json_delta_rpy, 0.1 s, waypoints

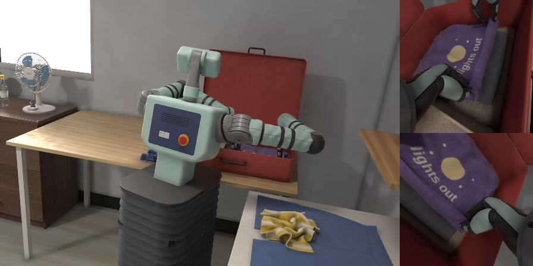R 477 -298 85, -40 -12 -91, 87 26 -42, 1, tips 11 35 103, 14 49 104, 3 48 104. L 413 -83 85, -40 -12 -91, -88 34 34, 0, tips 14 -38 102, 14 -50 105, 4 -45 103. Base. Camera -1223 -791 748, 83 47 -31, 51 -86 8

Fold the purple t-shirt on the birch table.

{"right": {"position": {"x": -17.5, "y": -5.8, "z": -18.0}, "rotation": {"roll": -0.4, "pitch": 1.8, "yaw": 0.0}, "grip": 0.00, "thumb": {"thumb_x": 4.9, "thumb_y": 23.2, "thumb_z": -12.1}, "index": {"index_x": 2.6, "index_y": -17.1, "index_z": -7.6}, "middle": {"middle_x": 0.5, "middle_y": -7.5, "middle_z": -3.7}}, "left": {"position": {"x": -15.8, "y": -4.8, "z": -18.0}, "rotation": {"roll": -0.6, "pitch": 1.3, "yaw": 0.0}, "thumb": {"thumb_x": 1.8, "thumb_y": -19.2, "thumb_z": -10.3}, "index": {"index_x": 2.9, "index_y": 18.9, "index_z": -8.3}, "middle": {"middle_x": 0.3, "middle_y": 3.9, "middle_z": -2.5}}}
